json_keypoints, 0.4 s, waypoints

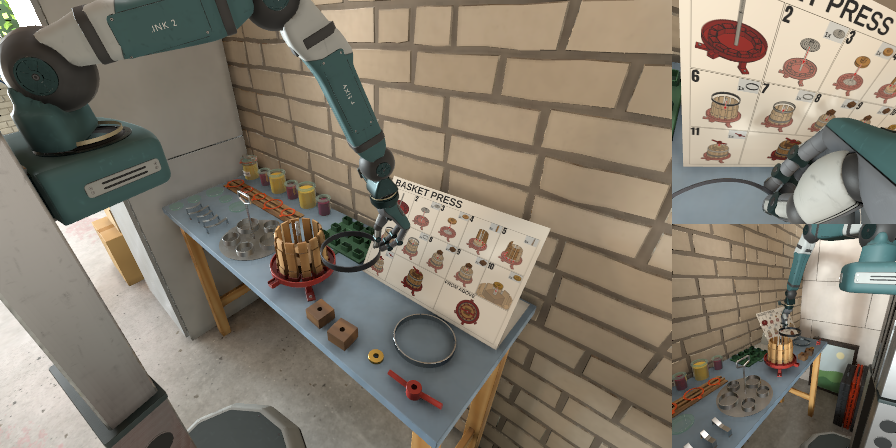R 492 -299 994, -26 34 -90, 62 -66 -43, 0, tips 15 39 124, 23 53 125, 6 54 124. Base. Camera -130 -664 1535, 65 53 -55, 59 -80 -7
{"arm": {"points": [523.4, -339.9, 1102.5, 485.8, -292.1, 998.6, 498.2, -305.3, 990.0], "thumb": [15.1, 38.5, 124.2], "index": [23.5, 52.7, 125.2], "middle": [6.5, 54.0, 124.3]}, "base": [0.0, 0.0, 0.000]}

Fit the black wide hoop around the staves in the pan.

{"arm": {"points": [540.8, -182.4, 1177.3, 495.5, -147.6, 1071.3, 511.1, -157.2, 1063.3], "thumb": [16.5, 52.0, 119.3], "index": [22.4, 48.5, 123.8], "middle": [5.6, 49.2, 121.8]}, "base": [0.2, 0.0, 0.000]}
